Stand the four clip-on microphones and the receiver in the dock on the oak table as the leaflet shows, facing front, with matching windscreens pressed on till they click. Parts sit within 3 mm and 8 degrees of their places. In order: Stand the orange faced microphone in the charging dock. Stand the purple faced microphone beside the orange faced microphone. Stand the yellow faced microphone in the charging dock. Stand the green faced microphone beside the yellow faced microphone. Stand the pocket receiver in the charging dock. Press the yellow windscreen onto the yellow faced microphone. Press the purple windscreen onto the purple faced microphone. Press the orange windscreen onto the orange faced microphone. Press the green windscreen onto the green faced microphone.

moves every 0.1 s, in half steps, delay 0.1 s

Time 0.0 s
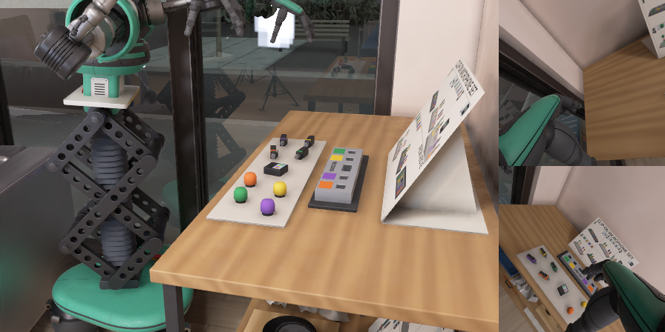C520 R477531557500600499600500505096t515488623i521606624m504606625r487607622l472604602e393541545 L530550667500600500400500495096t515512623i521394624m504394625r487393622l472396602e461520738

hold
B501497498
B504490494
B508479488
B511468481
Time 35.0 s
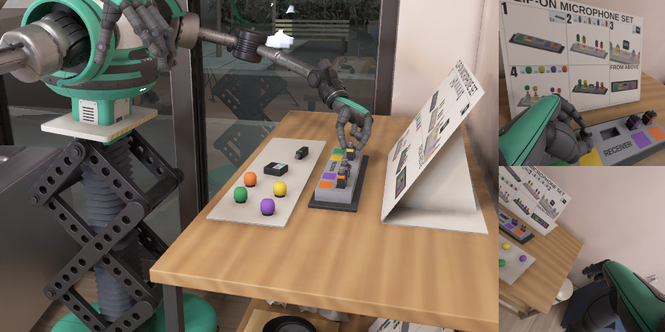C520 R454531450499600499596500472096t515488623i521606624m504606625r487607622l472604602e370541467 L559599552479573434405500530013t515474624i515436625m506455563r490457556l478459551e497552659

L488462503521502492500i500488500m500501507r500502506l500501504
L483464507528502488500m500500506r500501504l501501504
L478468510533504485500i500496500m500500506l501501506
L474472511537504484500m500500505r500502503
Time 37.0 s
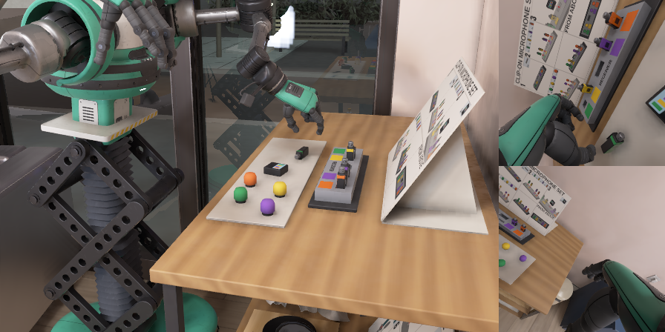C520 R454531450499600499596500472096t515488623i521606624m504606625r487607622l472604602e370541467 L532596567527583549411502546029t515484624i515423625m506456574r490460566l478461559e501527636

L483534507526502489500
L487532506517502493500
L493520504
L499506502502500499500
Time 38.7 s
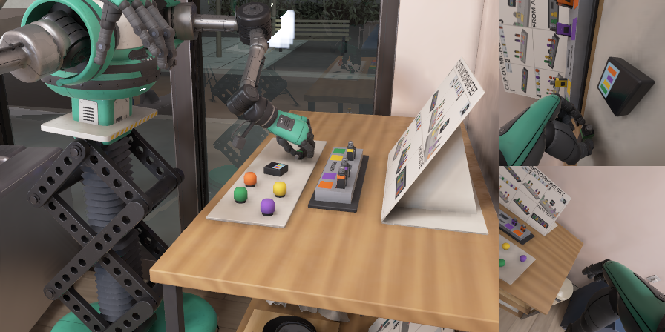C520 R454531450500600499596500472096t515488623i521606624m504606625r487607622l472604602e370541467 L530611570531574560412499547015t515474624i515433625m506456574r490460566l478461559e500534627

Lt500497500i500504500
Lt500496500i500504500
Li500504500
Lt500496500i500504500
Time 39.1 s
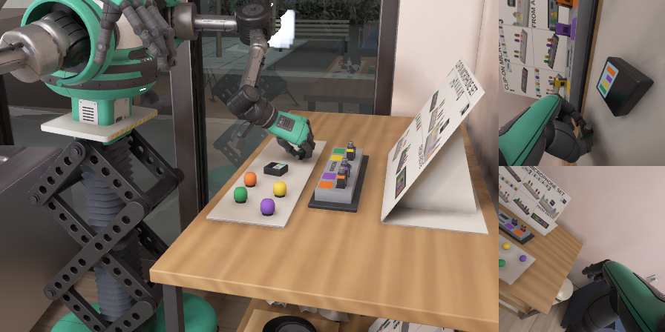C520 R454531450500600499596500472096t515488623i521606624m504606625r487607622l472604602e370541467 L530611569531574560412499547009t515471624i515437626m506456574r490460566l478461559e500534627

L500498500t500499499i500502499
L500488500t501493498i501507498m500500499r500500499l501500499
L502476499497500503500t501488496i502512496m500500497r500500497l501500497
L508466500488498508500t501486496i502512496
L515462502478494512500i502512496m500500497r500500497
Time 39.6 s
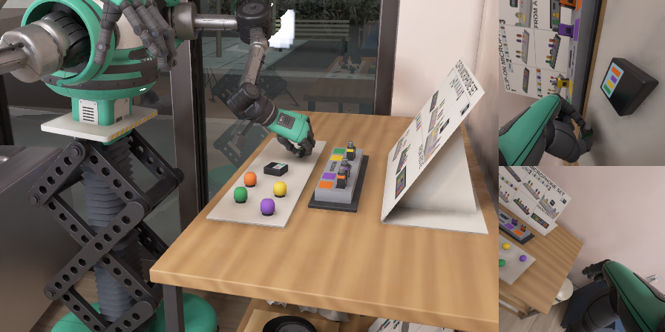C520 R454531450500600499596500472096t515488623i521606624m504606625r487607622l472604602e370541467 L530608569530575559412499547007t515470624i516439625m506456572r490460564l479461557e500532630

L521462502471492516500m500500497r500500497l500500498
L523466500466492520500m500500497l500500498
L527468499464490520500i502512496m500500497r500500497l500499498
L529470500465490518500
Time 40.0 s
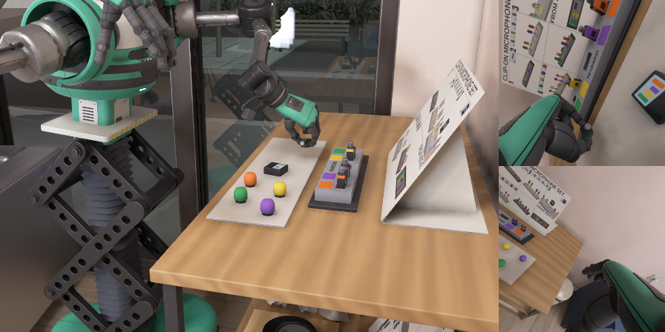C520 R454531450500600499596500472096t515488623i521606624m504606625r487607622l472604602e370541467 L533602569517589543409498542007t515470624i516439625m507456568r490460561l479460555e501530641

L531474500465490518500m500500497r500499497l500499498
L533476499464492520500
L535480501464492520500
L535482501464492520500m500500497r499499499l500499498
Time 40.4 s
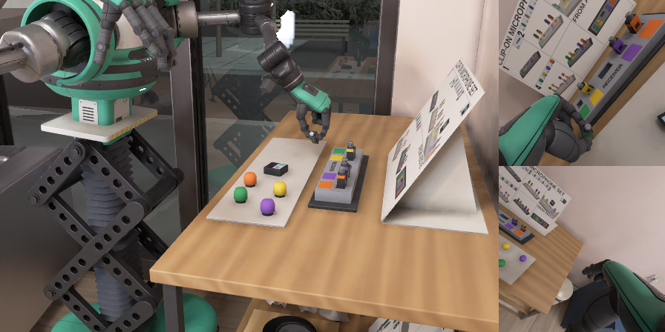C520 R454531450500600499596500472096t515488623i521606624m504606625r487607622l472604602e370541467 L539597568503598520407495537007t515470624i516439625m507456565r491459558l479459553e500531651

L535486501464490520500
L537486498464490518500
L537488498465492518500t502487497m500499499r500499499
L537490498465492518500
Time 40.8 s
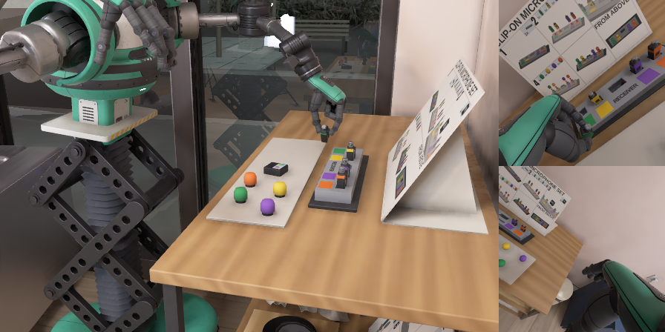C520 R454531450500600499596500472096t515488623i521606624m504606625r487607622l472604602e370541467 L546594566489599495406491532007t515470624i516439625m507456563r490459557l478458551e499534658

L537494498464492520500
L539496498464490520500
L539500500464490520500
L539500498464492518500
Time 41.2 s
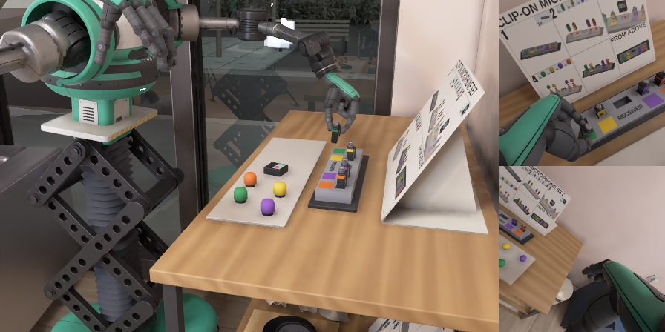C520 R454531450500600499596500472096t515488623i521606624m504606625r487607622l472604602e370541467 L554593565477592470405486529008t515469624i516439625m507455562r490458556l478458551e498539661

L536504496464492518500
L536508496467492517500
L532512497473492514500
L528514496482494509500
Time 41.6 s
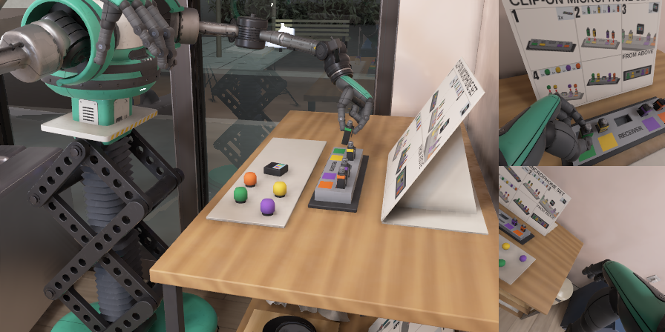C520 R454531450500600499596500472096t515488623i521606624m504606625r487607622l472604602e370541467 L561593564468579448406481528008t515469624i516439625m507455562r490458556l478458551e498546660

L516510498491496505500
L506504498
hold
hold
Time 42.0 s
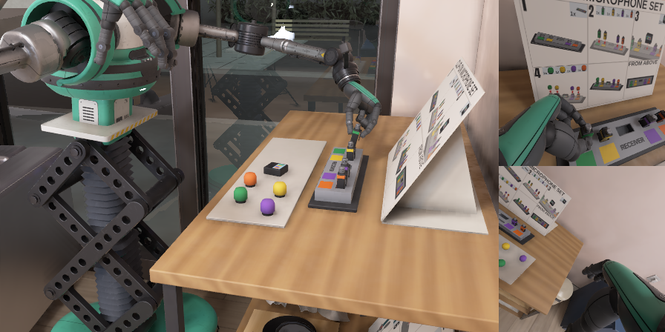C520 R454531450500600499596500472096t515488623i521606624m504606625r487607622l472604602e370541467 L564595563467575442406480527008t515469624i516439625m507455562r490458556l478458551e498548659

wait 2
L498508499505504496500
L496514499512506492500
L498514499511504493500
L500508500
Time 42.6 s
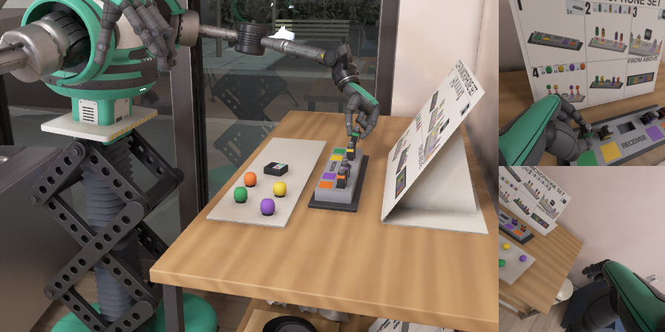C520 R454531450499600499596500472096t515488623i521606624m504606625r487607622l472604602e370541467 L563597563468579447406481528008t515469624i516439625m507455562r490458556l478458551e498547658

L501506498
L503504495
L499502498495500495500
L497502503487498489500
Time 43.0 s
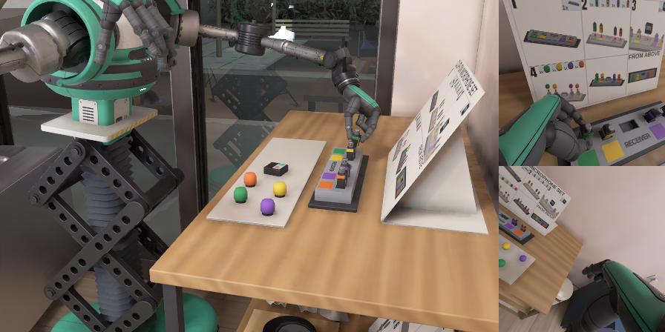C520 R454531450500600499596500472096t515488623i521606624m504606625r487607622l472604602e370541467 L564598562469579447406482528008t515469624i516439625m507455562r490458556l478458551e498548657

L492506510482498486500
L491506513481498484500
L494504510487498489500
hold
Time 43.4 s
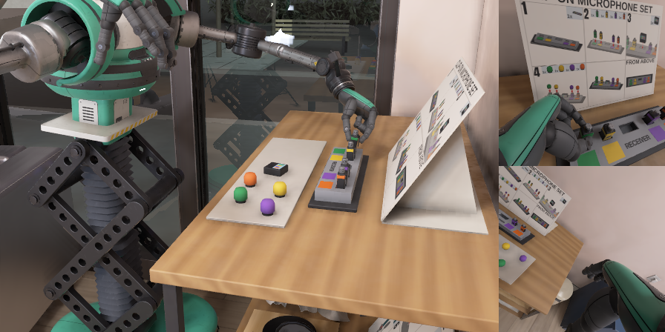C520 R454531450500600499596500472096t515488623i521606624m504606625r487607622l472604602e370541467 L563599564477575438404495529008t516469624i516439625m507455562r490458556l478458551e495551665

hold
L498510501495500497500
L497518505492500494500
L496522507492500494500
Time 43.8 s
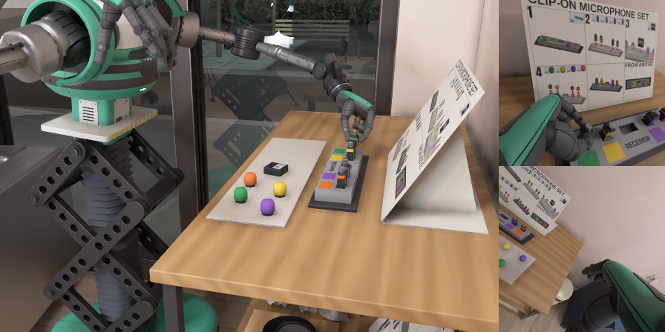C520 R454531450500600499596500472096t515488623i521606624m504606625r487607622l472604602e370541467 L563601564479574436404497528008t516469624i516439625m507455562r490458556l478458551e494553666

L497516505495500495500
L498510501
hold
hold
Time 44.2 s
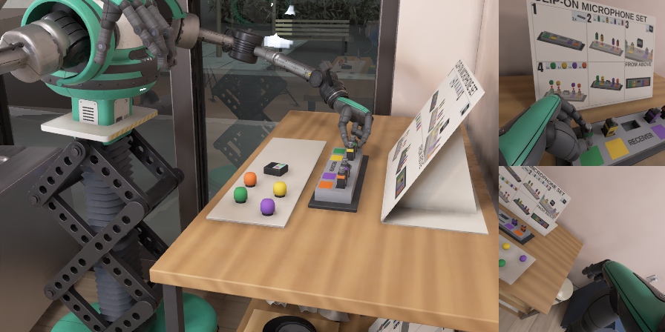C520 R454531450500600499596500472096t515488623i521606624m504606625r487607622l472604602e370541467 L562603565481572433404501528008t516469624i516439625m507455562r490458556l478458551e493554667

hold
hold
Ri499500500m500493500r500499500
Ri497500500m500467494r500480501l501492504
Ri495500500m501444473r501448487l503463506
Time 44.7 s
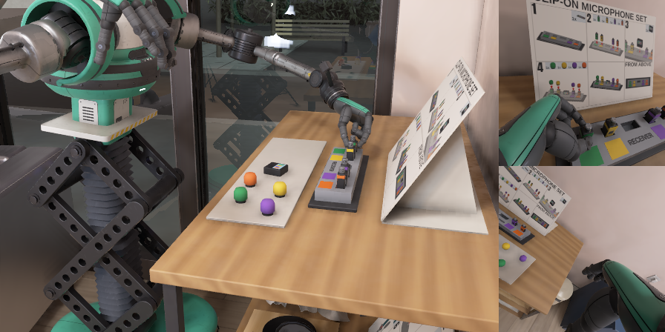C520 R454531450500600499596500472096t515488623i520606624m504595625r487602622l472603603e370541467 L562603565481572433404501528008t516469624i516439625m507455562r490458556l478458551e493554667

Ri495500500m502449457r502437457l507439486
Rm501472460r502458447l506446460
Rr502485460l505473455
Rm501498492r501499487l501496473
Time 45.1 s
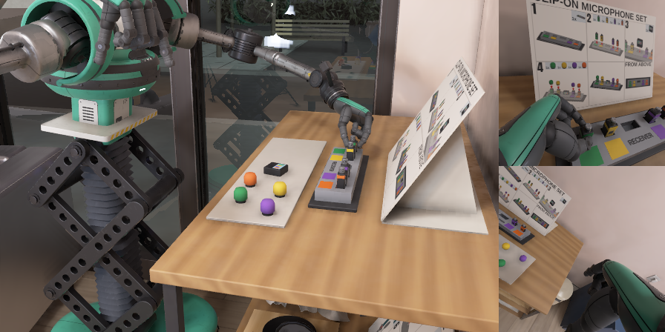C520 R454531450500600499596500472072t515488623i515605624m506544580r490540571l479538572e370541467 L562603565481572434404501528008t516469624i516439625m507455562r490458556l478458551e493554667

Rm501499495r500500498l500500491
Rr500500498
Rm500500497r500500498l500500498
Rr500500498
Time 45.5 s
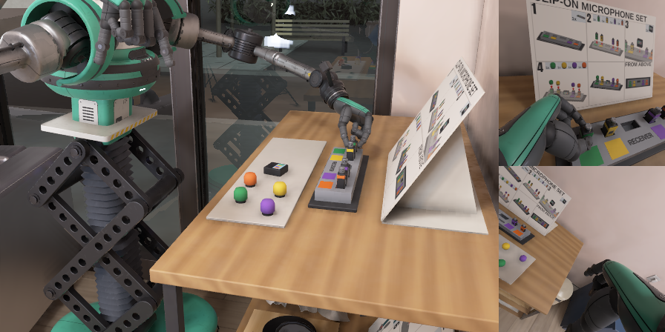C520 R454531450500600499596500472072t515488623i515605624m506543575r490540568l479538562e370541467 L562603565481572434404501528008t516469624i516439625m507455562r490458556l478458551e493554667

Rr500500498l500500498e508508498
Rl500500498e513514496
R502500501e515516496
Re515516496
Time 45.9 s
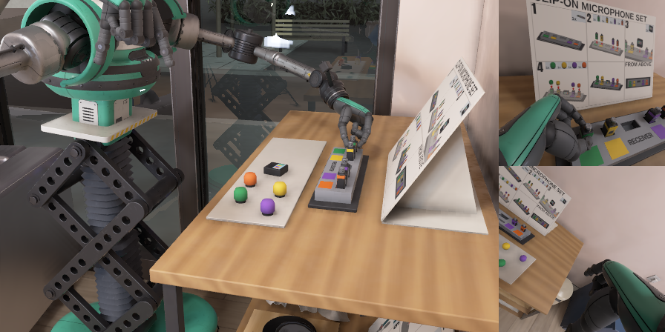C520 R454531450500600499596500472072t515488623i515605624m506544574r490540566l479539560e372543466 L562603565481572434404501528008t516469624i516439625m507455562r490458556l478458551e493554667

Re522520496
R502500499e522520496
R502500501500498500500e520514497
Re524522497 L500502500498500501500
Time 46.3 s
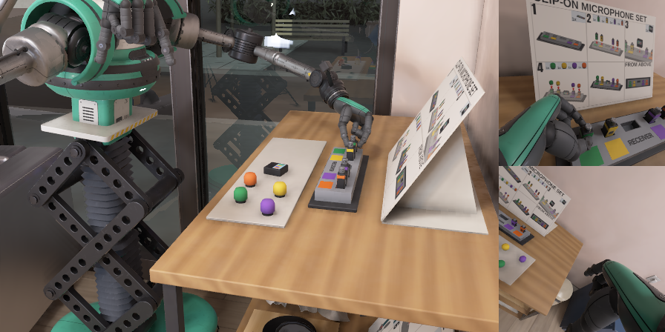C520 R454531450499600499596500472072t515488623i515605624m506544574r490540566l478539560e377547465 L562603565481572433404501528008t516469624i516439625m507455562r490458556l478458551e493555667

Re526520497
R502498501e531522498
R502502501e531522498
Re535522499
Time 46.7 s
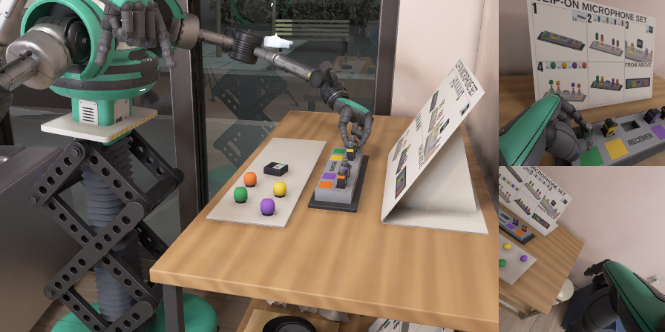C520 R454531450500600499596500472072t515488623i515605624m506544574r490540566l478539560e383551465 L562603565481572433404501528008t516469624i516439625m507455562r490458556l478458551e493554667

Re537524500
R502500499e535520501
R502500501e523512500
hold
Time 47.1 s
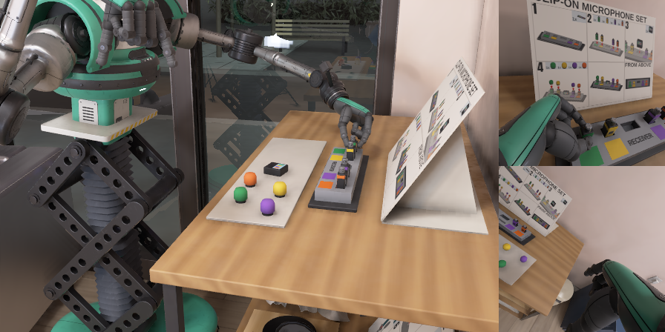C520 R454531450499600499596500471072t515488623i515605624m506544574r490540566l478539560e389555465 L562603565481572433404501528008t516469624i516439625m507455562r490458556l478458551e493555667

hold
hold
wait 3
R511506516502496499500t500503501i500492502e492496500 L500500500t500490497i501509497r500499500
R525514537504494501500t500508502i500486502e494498500 L500498500t500497499i500503499
